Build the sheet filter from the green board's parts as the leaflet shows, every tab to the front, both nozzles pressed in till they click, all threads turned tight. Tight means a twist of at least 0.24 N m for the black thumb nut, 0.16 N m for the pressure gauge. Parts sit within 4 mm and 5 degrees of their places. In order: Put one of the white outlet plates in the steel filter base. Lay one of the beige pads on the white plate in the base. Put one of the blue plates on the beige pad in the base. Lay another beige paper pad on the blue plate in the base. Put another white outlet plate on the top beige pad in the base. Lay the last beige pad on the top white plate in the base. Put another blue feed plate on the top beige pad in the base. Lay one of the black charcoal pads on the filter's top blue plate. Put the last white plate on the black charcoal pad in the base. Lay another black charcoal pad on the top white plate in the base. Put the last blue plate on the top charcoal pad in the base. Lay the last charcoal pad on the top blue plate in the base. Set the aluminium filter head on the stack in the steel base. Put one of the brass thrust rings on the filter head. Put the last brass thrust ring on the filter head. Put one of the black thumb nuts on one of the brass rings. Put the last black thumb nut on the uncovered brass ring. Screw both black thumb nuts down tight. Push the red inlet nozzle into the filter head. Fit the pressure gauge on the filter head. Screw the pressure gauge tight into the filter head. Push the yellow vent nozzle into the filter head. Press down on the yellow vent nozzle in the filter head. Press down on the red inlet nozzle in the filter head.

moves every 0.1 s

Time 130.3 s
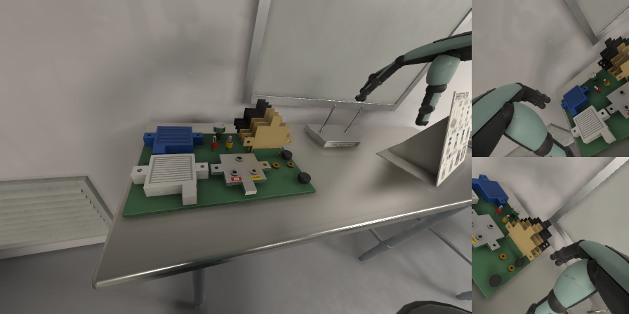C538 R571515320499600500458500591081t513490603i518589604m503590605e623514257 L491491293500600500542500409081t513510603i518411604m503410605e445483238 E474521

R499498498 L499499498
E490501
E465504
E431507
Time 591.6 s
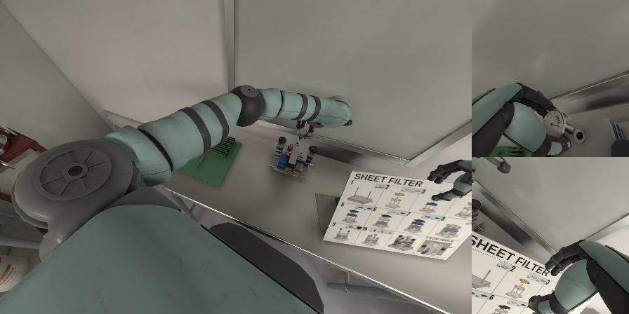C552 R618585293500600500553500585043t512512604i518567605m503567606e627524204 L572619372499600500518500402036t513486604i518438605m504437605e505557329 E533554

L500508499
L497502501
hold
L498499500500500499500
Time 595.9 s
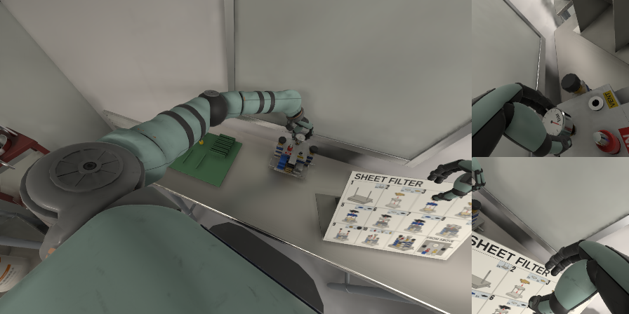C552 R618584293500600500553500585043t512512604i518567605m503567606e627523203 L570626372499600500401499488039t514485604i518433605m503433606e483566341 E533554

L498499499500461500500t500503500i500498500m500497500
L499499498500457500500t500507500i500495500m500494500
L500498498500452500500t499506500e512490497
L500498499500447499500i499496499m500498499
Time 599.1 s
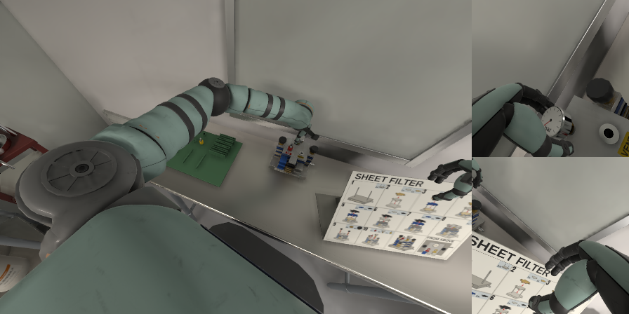C552 R618584293500600500553500585043t512512604i518567605m503567606e627523203 L571627371500600499442499419051t513491604i518427606m503428605e485558342 E533554

L500497501501442500500i500502500
L500497500501447500500t500494500i500504500m500505500
L499498499501456501500t500495500
L498499499501469501500t500495500i500504500m500505500
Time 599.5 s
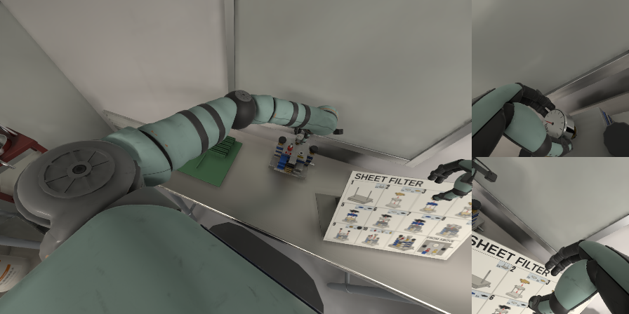C552 R618584293500600500553500585043t512512604i518567605m503567606e627523204 L571626372501600500510500401044t513488605i518430606m503432606e501560332 E533554

L498499498501485501500t500496500i500504500m500505500
Lt500501500i500504500m500506500
Li500505500m500506500
Li500505500m500503500
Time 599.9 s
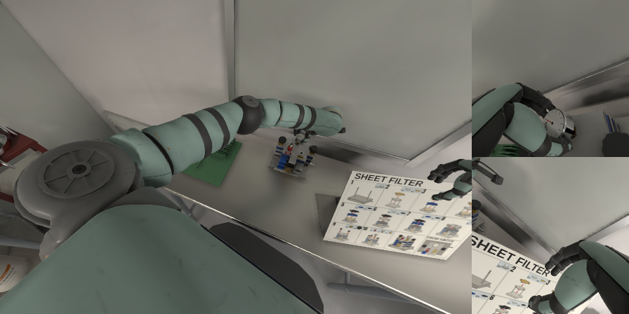C552 R618584293500600500553500585043t512512604i518567605m503567606e627523204 L571626372500600500518500402039t513488605i518435606m503437606e505561329 E533554

Li500506500m500500499
L498498499500502500500i500501500m500501500
L499498498500513500500t500494499i499504499m500503499
L499498497500527500500t501488498i499508498m500505499
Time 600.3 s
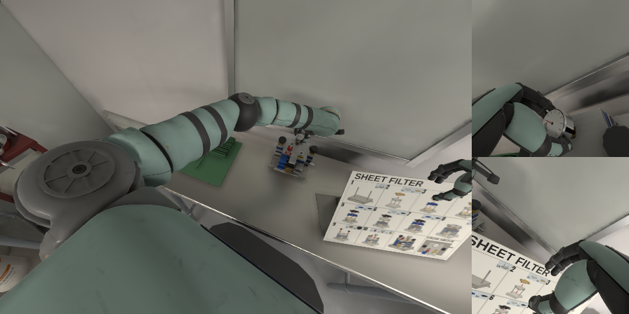C552 R618584293500600500553500585043t512512604i518567605m503567606e627523203 L571626372500600501504501400037t513487604i518436606m503438606e503561331 E533554

L499498498499541500500t501484497i499511497m501507498e466492525
L498499498499552500500t501487498
L497498497499555500500i500511498
L497498497499555499500m500507498
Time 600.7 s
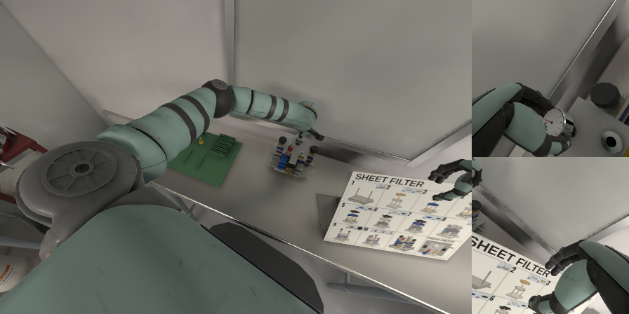C552 R618584293500600500553500585043t512512604i518567605m503567606e627523203 L571626371499600500433499426035t513484604i517436605m503437605e487559340 E533554

L498498497499551499500i500512498
L498498498499546499500
L497498498500543500500
L497498498500539500500
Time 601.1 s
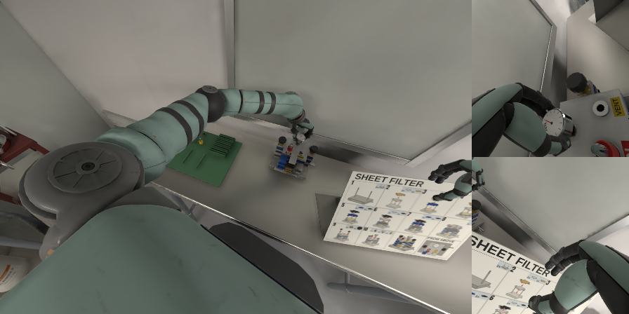C552 R618584293500600500553500585043t512512604i518567605m503567606e627523203 L571626371499600502401499485035t513485604i518436605m503438605e481563342 E533554

L497498498499531499500t500493499i500508499m501505499
L497498498499518499500t500498500i500502500m500501500
L497498498499502500500t500501500i500499500m500499500
L497498498499483501500t500501500i500498500m500498500
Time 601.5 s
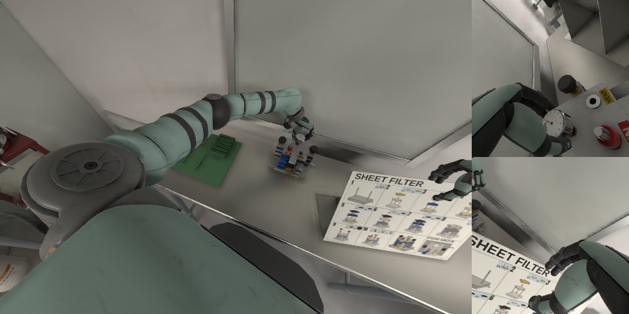C552 R618584293500600500553500585043t512512604i518567605m503567606e627523203 L571626371500600501400500502038t512486604i518435605m503436606e485568339 E533554

L497499499500468500500t500502500i500498500m500498500e488482510
L497499499500461499500t501502500i500497500m500498500
L498499499499458499500t500506500i500494500m500493500
L499499499499453500500i500494500m501493499e512493498
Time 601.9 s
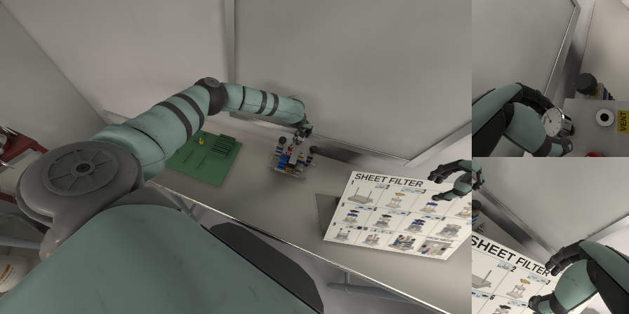C552 R618584293500600500553500585043t512512604i518567605m503567606e628523204 L571627371500600500412500453044t513489604i518431605m503432606e483558343 E533554

L500498499500447500500i500496500
L501498500501443500500i500499500m501499500
L501497501501442500500t500498500
L499498500501448500500t500494500i500504500m500505500
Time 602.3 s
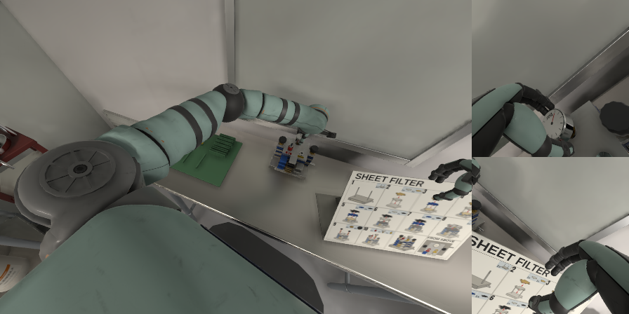C552 R618584293500600500553500585043t512512604i518567605m503567606e627523203 L571626372501600499485500401051t512491604i518428606m504428605e494559337 E533554

L499498499501458501500
L498498498500473501500t500495500i500504500m500505500
L497498498500488501500t500496500i500505500m500505500
Lt500496500i500505500m500505500
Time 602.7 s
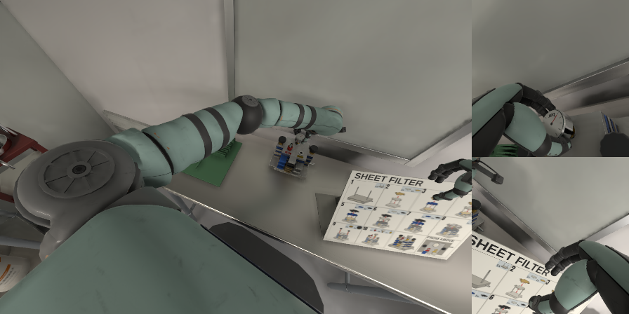C552 R618584293500600500553500585043t512512604i518567605m503567606e627523204 L571626372500600500518500402040t513486604i518433606m504434605e505561329 E533554

L497499499500501500500t500501500i500505500m500505500
L497499499500510500500i500506500m499500500
L498499498500523501500t500499500i500501500m500501500
L498499498500537500500t500491499i500504499m500502499e470492524
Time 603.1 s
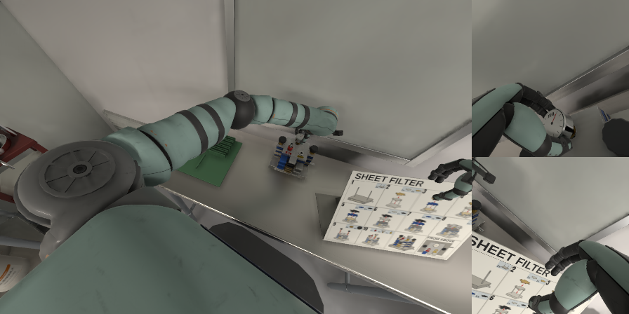C552 R618584293500600500553500585043t512512604i518567605m503567606e627523203 L571626372499600501493500400039t513487604i518435606m503436605e500561332 E533554

L498499498499548500500t501486498i500508498m500504499
L497498498499554500500t501485497i500511498m500505499
L497498498499556499500
L497498499499553499500i499512498m501507498
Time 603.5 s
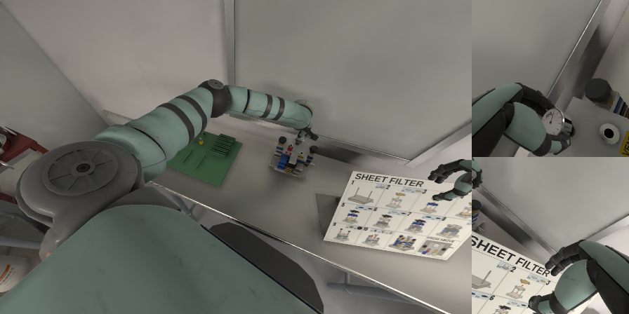C552 R618584293500600500553500585043t512512604i518567605m503567606e627523203 L571626371499600500423499436035t513483604i518435605m503436605e485559341 E533554

L497498499499548499500
L498498499500544499500
L498498499500540499500
L497498499499535500500t500489498i500509498m500505499
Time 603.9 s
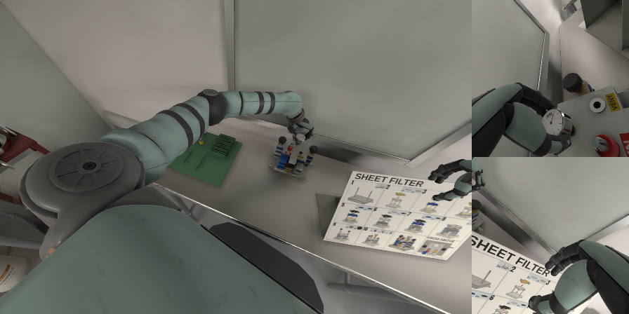C552 R618584293500600500553500585043t512512604i518567605m503567606e627523203 L571626371499600501400499495035t514484604i518436605m503436605e482565341 E533554

L497498499499522499500t500496500i500503500m500502500
L498498499500507499500t500501500i500499500m500499500
L498498499501488500500i500498500
L498498499501472501500t500501500i500498500m500498500e487484509
